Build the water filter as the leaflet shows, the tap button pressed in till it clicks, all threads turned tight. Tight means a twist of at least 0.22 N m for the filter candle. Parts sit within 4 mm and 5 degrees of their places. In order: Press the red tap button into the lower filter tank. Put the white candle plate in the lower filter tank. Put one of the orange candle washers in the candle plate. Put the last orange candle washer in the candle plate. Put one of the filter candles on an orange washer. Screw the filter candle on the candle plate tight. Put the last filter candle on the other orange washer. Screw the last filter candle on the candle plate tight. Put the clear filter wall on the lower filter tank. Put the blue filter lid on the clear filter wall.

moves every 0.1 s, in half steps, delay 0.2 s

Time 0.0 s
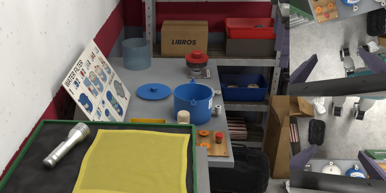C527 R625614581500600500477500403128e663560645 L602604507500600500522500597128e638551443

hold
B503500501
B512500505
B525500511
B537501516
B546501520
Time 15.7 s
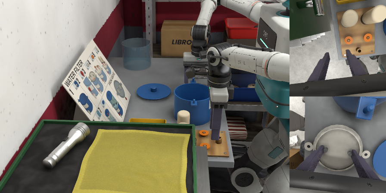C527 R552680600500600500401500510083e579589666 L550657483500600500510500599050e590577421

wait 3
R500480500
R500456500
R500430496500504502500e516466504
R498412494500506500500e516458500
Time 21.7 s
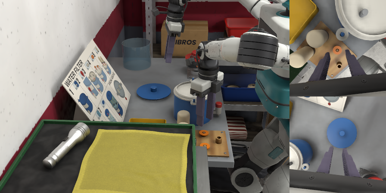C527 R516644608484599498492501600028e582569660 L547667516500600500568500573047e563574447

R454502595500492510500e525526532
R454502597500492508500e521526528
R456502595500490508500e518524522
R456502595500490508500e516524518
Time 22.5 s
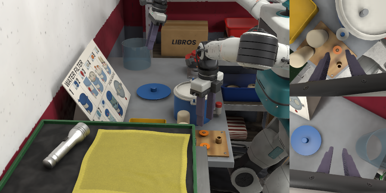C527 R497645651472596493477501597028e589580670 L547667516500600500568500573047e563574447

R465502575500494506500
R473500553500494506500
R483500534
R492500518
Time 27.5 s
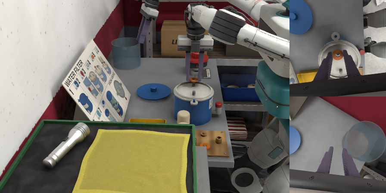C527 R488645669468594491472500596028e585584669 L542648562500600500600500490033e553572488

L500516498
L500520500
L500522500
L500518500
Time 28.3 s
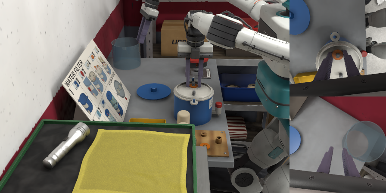C527 R488645669468594491472500596028e585584669 L542655562500600500600500490033e552575488

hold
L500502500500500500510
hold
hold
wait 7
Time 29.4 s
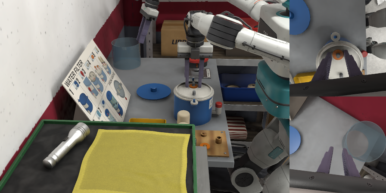C527 R488645669468594491472500596028e585584669 L542655562500600500600500490043e552575488

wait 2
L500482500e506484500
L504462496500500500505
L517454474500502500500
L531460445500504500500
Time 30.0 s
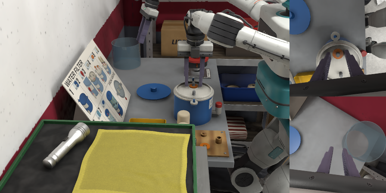C527 R488645669468594491472500596028e585584669 L543651562500600500600500490043e553572488

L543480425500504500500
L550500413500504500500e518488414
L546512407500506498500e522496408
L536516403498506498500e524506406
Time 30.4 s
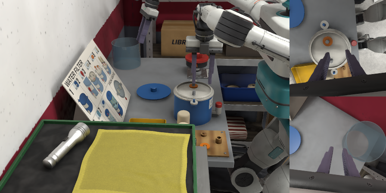C527 R488645669468594490472500596028e585584669 L551646546499600501599501487048e556568472

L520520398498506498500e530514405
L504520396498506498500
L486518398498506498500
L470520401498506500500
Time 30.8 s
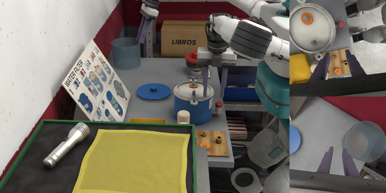C527 R488645669468594490472500596028e585584669 L556650524500600501598501482048e563571450

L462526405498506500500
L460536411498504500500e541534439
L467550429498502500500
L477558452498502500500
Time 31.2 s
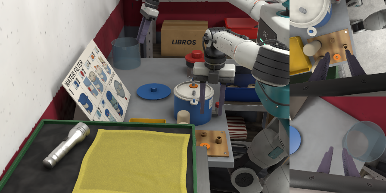C527 R488645669468594490472500596028e585584669 L548656503500600501598500478048e573580432

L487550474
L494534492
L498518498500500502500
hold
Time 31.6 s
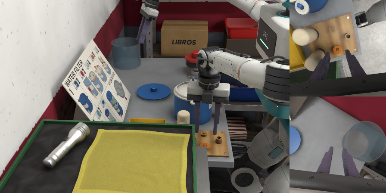C527 R488645669468594491472500596028e585584669 L545666496500600500597500477048e575586429

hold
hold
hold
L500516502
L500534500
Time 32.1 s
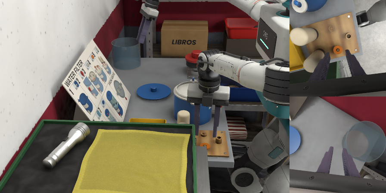C527 R488645669468594491472500596028e585584669 L545667496500600500597500477048e575586428

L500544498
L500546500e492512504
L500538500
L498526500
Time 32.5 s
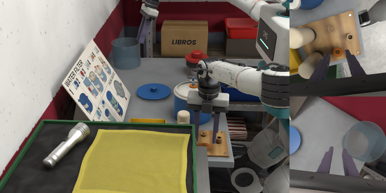C527 R488645669468594491472500596028e585583669 L545676496500600500597500477048e573589429

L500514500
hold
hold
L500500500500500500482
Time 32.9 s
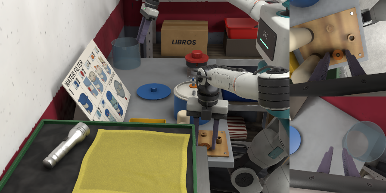C527 R488645669468594491472500596028e585583669 L545680496500600500597500477048e572591429

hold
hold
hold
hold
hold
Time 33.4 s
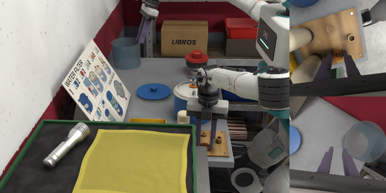C527 R488645669468594491472500596028e585583669 L545680496500600500597500477033e572591429

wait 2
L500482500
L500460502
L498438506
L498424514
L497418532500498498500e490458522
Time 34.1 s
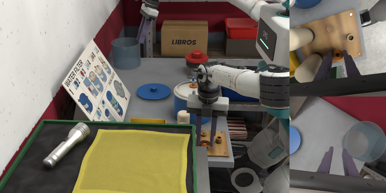C527 R488645669468594491472500596028e585583669 L545674497500600500597500477033e573588429

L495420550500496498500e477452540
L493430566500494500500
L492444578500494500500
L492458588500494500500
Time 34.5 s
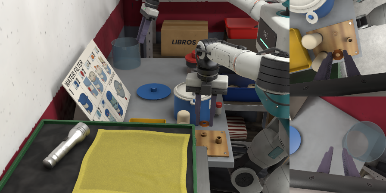C527 R488645669468594491472500596028e585584669 L544656505500600500598500479033e569578437

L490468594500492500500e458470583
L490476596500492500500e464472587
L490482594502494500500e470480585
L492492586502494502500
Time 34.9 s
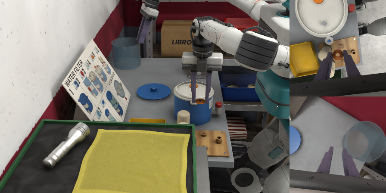C527 R488645669468594491472500596028e585584669 L542647525500600499599500485033e560572456

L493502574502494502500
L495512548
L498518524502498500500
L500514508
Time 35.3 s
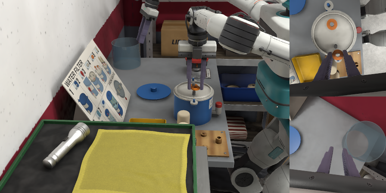C527 R488645669468594491472500596028e585584669 L541646543500600499599500489033e555571470

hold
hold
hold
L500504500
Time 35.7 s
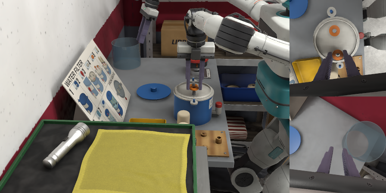C527 R488645669468594491472500596028e585584669 L540648544500600500599500490033e555572471

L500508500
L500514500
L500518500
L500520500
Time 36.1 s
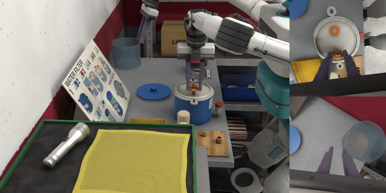C527 R488645669468594491472500596028e585584669 L540650544500600500599500490033e554573471

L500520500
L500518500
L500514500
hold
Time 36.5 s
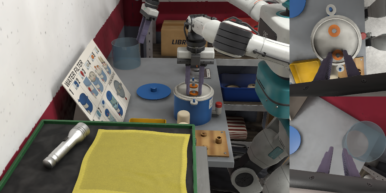C527 R488645669468594491472500596028e585584669 L540654544500600500599500490033e553575471

hold
L500502500500500500510
hold
hold
hold
